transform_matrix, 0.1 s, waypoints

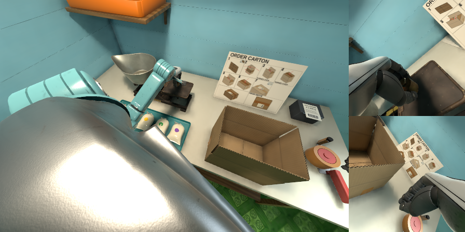R 556 -264 239, 0 0 -100, 63 78 0, 0, tips 14 39 124, 22 48 125, 4 50 125. L 458 454 183, 17 11 -98, -83 -51 -20, 27, tips 16 -27 124, 22 -69 125, 4 -70 125. Base. Head 49 56. Camera 88 53 641, 37 42 -83, 75 -66 0
right matrix: -0.777 0.629 0.000 0.556 0.629 0.777 0.000 -0.264 0.000 0.000 -1.000 0.239; gripper: 0.000; thumb: 0.014 0.039 0.124; index: 0.022 0.048 0.125; middle: 0.004 0.050 0.125
left matrix: 0.525 -0.834 0.170 0.458 -0.851 -0.514 0.110 0.454 -0.004 -0.202 -0.979 0.183; gripper: 0.027; thumb: 0.016 -0.027 0.124; index: 0.022 -0.069 0.125; middle: 0.004 -0.070 0.125
base: 0.000 0.000 0.000
head: 0.850 0.978

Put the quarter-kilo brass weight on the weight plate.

right matrix: -0.775 0.632 -0.007 0.556 0.632 0.775 0.003 -0.265 0.008 -0.002 -1.000 0.239; thumb: 0.015 0.042 0.123; index: 0.023 0.051 0.125; middle: 0.004 0.049 0.125
left matrix: 0.537 -0.825 0.176 0.468 -0.844 -0.526 0.107 0.454 0.004 -0.206 -0.979 0.144; gripper: 0.013; thumb: 0.017 -0.047 0.118; index: 0.021 -0.056 0.121; middle: 0.005 -0.064 0.123
base: 0.000 0.000 -0.001
head: 0.840 0.980
